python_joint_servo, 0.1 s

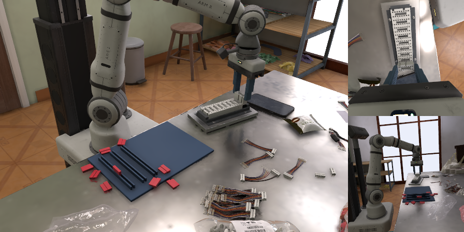R joints -34 6 103 1 71 -39, 422 253 818, -1 2 -100, -96 28 1, 43. Torso joints 158. Camera 871 -530 1271, -58 62 -52, 72 69 1
arm.servo_j([-0.602, 0.101, 1.792, 0.017, 1.244, -0.687])
arm.gripper.move(0.043)
torso.move(0.158)

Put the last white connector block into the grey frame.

arm.servo_j([-0.602, 0.107, 1.815, 0.017, 1.215, -0.687])
arm.gripper.move(0.034)
